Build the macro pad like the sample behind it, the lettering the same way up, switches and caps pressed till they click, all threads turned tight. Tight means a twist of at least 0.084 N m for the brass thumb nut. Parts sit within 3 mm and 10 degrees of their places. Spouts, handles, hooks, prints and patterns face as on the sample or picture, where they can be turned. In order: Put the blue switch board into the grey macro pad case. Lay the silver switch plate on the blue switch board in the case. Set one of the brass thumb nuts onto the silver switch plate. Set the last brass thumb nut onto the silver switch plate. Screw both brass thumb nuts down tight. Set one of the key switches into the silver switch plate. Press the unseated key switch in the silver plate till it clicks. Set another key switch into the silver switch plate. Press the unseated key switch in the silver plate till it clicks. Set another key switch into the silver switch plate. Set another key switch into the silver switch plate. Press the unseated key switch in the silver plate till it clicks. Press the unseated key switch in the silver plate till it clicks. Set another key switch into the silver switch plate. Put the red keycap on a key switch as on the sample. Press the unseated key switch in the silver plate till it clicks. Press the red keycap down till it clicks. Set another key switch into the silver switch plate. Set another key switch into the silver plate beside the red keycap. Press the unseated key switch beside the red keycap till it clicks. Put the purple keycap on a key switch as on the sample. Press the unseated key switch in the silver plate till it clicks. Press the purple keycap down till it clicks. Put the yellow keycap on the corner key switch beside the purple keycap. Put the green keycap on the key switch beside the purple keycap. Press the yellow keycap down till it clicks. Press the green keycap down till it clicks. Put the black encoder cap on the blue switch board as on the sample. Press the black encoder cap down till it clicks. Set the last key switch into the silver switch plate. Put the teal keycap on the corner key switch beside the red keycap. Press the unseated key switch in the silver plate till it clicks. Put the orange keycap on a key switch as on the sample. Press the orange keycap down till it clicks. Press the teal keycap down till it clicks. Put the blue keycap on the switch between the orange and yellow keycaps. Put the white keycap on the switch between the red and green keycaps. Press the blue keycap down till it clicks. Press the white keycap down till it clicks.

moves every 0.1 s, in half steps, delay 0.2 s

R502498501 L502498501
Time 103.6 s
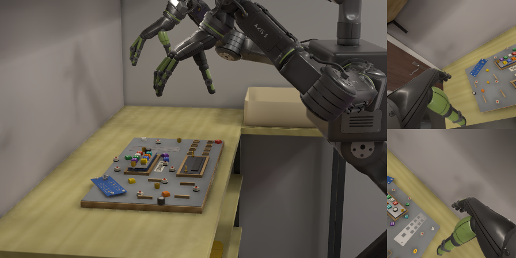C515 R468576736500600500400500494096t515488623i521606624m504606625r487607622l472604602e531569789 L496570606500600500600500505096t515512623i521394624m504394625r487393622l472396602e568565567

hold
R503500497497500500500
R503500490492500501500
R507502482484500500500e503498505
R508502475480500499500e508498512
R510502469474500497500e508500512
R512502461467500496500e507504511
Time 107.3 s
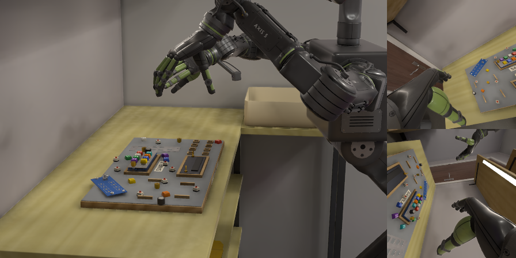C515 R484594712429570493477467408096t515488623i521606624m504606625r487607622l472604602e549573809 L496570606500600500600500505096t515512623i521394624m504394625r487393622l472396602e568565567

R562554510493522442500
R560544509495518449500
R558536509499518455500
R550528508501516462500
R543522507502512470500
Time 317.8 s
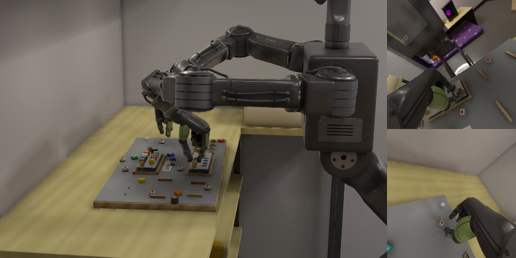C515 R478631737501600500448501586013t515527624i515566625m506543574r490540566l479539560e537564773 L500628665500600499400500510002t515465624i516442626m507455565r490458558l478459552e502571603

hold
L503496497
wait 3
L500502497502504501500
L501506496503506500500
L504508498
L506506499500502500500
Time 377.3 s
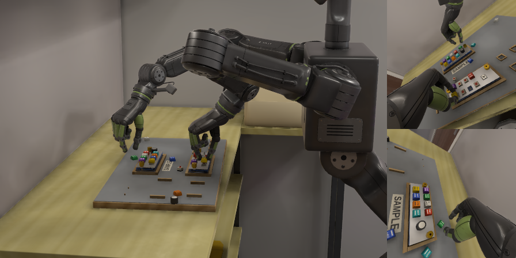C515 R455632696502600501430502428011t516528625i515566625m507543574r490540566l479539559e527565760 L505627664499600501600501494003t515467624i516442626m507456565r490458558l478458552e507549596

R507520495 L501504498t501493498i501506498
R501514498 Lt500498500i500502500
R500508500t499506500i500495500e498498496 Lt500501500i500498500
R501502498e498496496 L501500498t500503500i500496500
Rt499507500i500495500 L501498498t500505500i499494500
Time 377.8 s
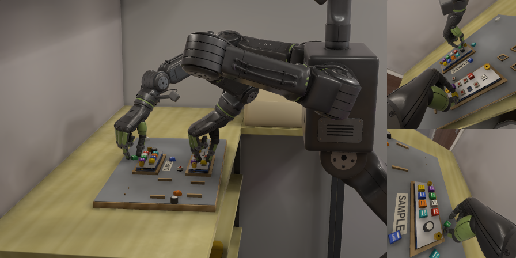C515 R457637694502600501430502429011t516528625i515566625m507543574r490540566l479539559e527567760 L505628664499600502600502494003t515467625i516443626m507456565r490458558l478458552e506550596

R504500501t500507499i501495500 L503492500i499491500m500501504r500500503l500501501
R505500504t500508499i500495500 L504484498503500500500t500501500m500501505r500501504l501502505
Rt500505499i500499500 L516484493511500499500t500499500i499493500l500501504
R503498500t501507498i501495498m500500499r500500499 L529490490518500500500i499497500m500500502l500500503
R503482500t501509497i502492497m500500497r500500497l500500497 L525502492516500500500t500499500i500501500m500500502r500500502l500500502e501508480
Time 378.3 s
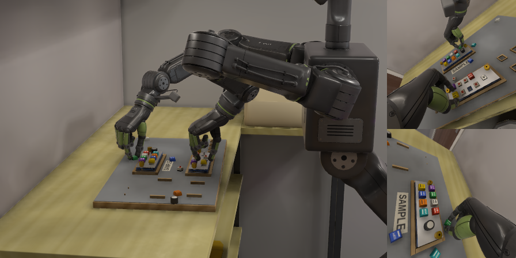C515 R457637695502600500430502429003t515533625i516560626m507543574r490540566l479539559e527566760 L506627664499600502600501494011t515472625i515436626m507457568r490458560l478459554e507549595

R503464500502498501500i501491497 L511514496i500503500m500500502
R508454496502488501500i501491497m500500497r500500497 L504522498m500500502r500500502
R518458491500474500500m500500497r500500497l501501498 L506530499m500500502r500500502l500500501
R527464486498460499500t501509498m500500497r500500497l501501498 L506530499i500502500m499500502
R533472483498448499500 Lm499500502r500500502
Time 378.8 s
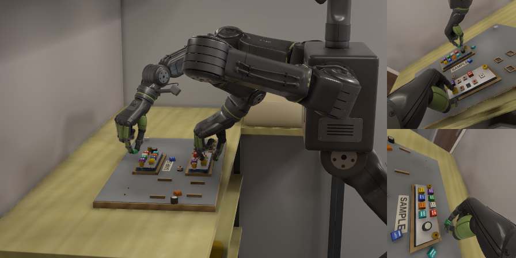C515 R458631694501600501433502426002t515535625i516559625m507543571r490540563l479539557e528563760 L509627663497599513600503495010t515471625i515435625m507457571r490459563l478460558e507551591

R539478478500434500500i501492498m500500497r500501498l500500498 L510528501
R547482474500424500500e487518481 L513524500m500499501r500501501l501501501
R549484473500422500500 L513506500
R550486471500420500500m500501498r499501498l500501499 L511488496499500492500i500500502
R552490473500420500500 L501484483498492496500i500501501
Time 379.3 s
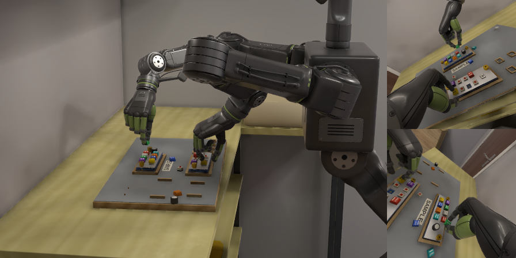C515 R468624689501600501480501402002t515535625i516559626m507544567r491541559l479540554e527569760 L508627663496599513600505495009t515471625i515437624m506457574r490459566l478460559e507552591

R552492473500422500500e476504451 L491482464497482497500t500505500i500495500e513482475
R553494471500422500500e475498445 L483486442496470499500e515486463
R553496471503422500500e476500441 L475492424496462499500e520494451
R552498473503420500500e479502438 L471498413494456498500e522500445
R552500473500420500500e480502439 L469500406493452499500e524502447
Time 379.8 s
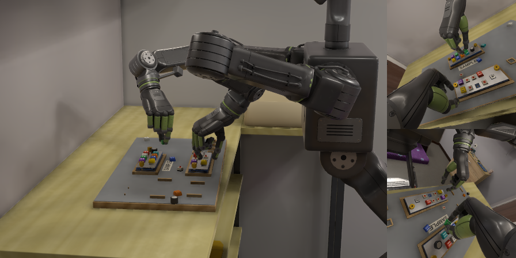C515 R481621682501600500553499415002t515535625i516559626m507545565r490541558l478541553e521571748 L507624655497599511600502508014t515474625i515433626m506456574r490460566l479461559e509548586

R552502473500422500500e483504439 L467500405493450499500
R550504474500424500500e488502443 L467502405493450496500
R548506477500428500500e491500448 L469506406493450496500
R541508482501438498500e493498452 L469508409493452496500
R530512486501456498500 L471508416494456498500
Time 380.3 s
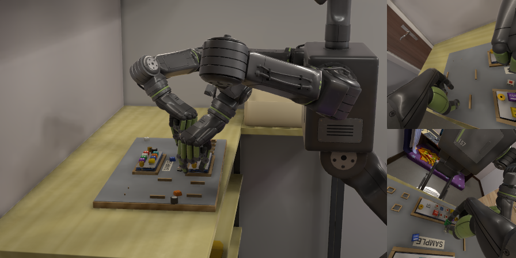C515 R495622674501600500597499474002t515535625i516559626m507545565r490541558l478541553e516572733 L498624629497600504586501551017t515475625i515431626m506456574r490460566l479461559e517549570

R520514491500472500500e498496477 L475506427495460496500
R511518499500486500500e499496489 L483508449497472497500
R503518503e501494496 L490508468496482499500
R500512503e501498498 L496508486
R502506501e500504497 L500506497
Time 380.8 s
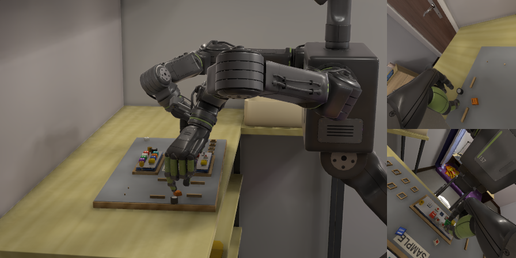C515 R501625670502600501599498512002t515535625i516559626m507545565r490541558l478541553e515571725 L491627608499600500561500579017t515475625i515431626m506456574r490460566l479461559e523553559

L502502501500500500500
hold
hold
hold
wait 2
R502498504 L502496504
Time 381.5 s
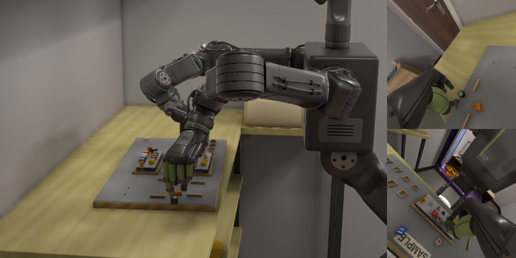C515 R501628670502600501599498511002t515535625i516559626m507545565r490541558l478541553e515571725 L490629606500600499558501582017t515475625i515431626m506456574r490460566l479461559e523554559

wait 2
R503498503
hold
R503498503500502500500
R502498501503514503500
R502500501507526504500
R502502501506520502500
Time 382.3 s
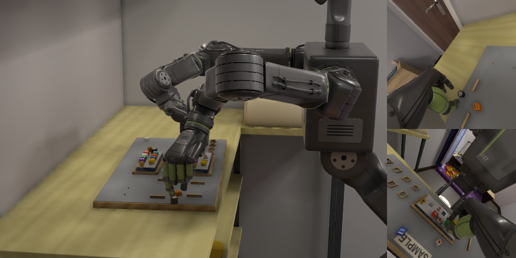C515 R501628671502600501599498511002t515535625i516559626m507545565r490541558l478541553e515571725 L490629606500600499558501582017t515475625i515431626m506456574r490460566l479461559e523554559

R502504501
R502506501
R503506500
R504506501
R503504503t500506498i501493498r500501500
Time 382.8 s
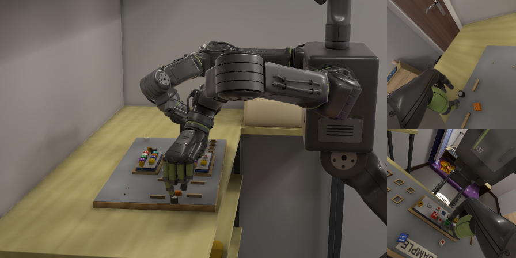C515 R501629671500600505600500498002t515535625i516559626m507545565r490541558l478541553e515572727 L490629606500600499558501582017t515475625i515431626m506456574r490460566l479461559e523554559

Rt500502499i500498499 L503498503
Rt500499500i500501500r500499500
Rt501497500i500504500r500499500
Rt500496500i499505500
Rt501496500i499505500m500498503r500500503l500498502
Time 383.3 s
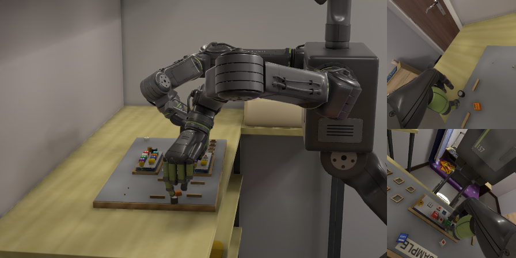C515 R501630671500600505600500498004t514533625i516560626m507545565r490542558l478541553e515572727 L490629606500600499558501582017t515475625i515431626m506456574r490460566l479461559e523554559

Rt500498500i499502500m500499505r500499504l500499504
Rm499500505
Ri500499500m499500503r500500502l500500502
Rm500500502r500500502l500500502
R502496501m500500502r500500502
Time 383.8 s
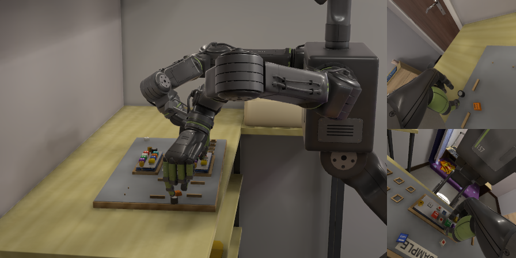C515 R501630671500600505600500498010t515529625i515565626m507543569r490540562l478540556e515572727 L490629606500600499558501582017t515475625i515431626m506456574r490460566l479461559e523554559

R502488501m500500502r500500502
R499482502503500500500m500500502r500500502l501500501 L500498503
R489484501508500499500m500500502r500500502 L494508508
R478492498514500499500m500500502 L487516513502500501500
R482504500513500500500l500499501 L489520509
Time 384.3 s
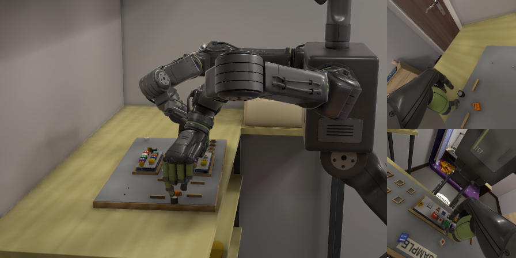C515 R501628671501600507600499498010t515529625i515564626m507543572r490540565l478540558e515571726 L490629606500600499558501582017t515475625i515431626m506456574r490460566l479461559e523554559

R493514502507500501500t500501500 L497520503t500493500i500507500
R500522503 L503514503
R500530503t500501499e500528497 L502506504t500493500i500507500e497504500
R499530504e500528500 Lt500494500i501507500e499502502
Lt500497500i501503500
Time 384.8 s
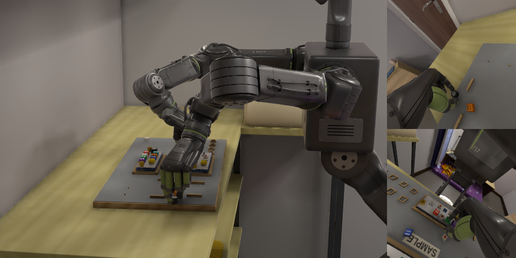C515 R498628671502599514600498499008t515530625i515563625m507543574r490540566l478539559e515572719 L488634608499600500558501582008t515470625i515437626m506456574r490460566l479461559e520557562

Lt500495498i501506498
R493526505i499503501 L499498502t501492497i501509496m500500497r500500497l500500497
R493508505i499504501 L499490502
R495490506500502503500i499504502 L499480504t501490498i501509498m500500497r500500497
R489482517499508502500 L505474522500506500500t501491498m500500497r500500497l501499498
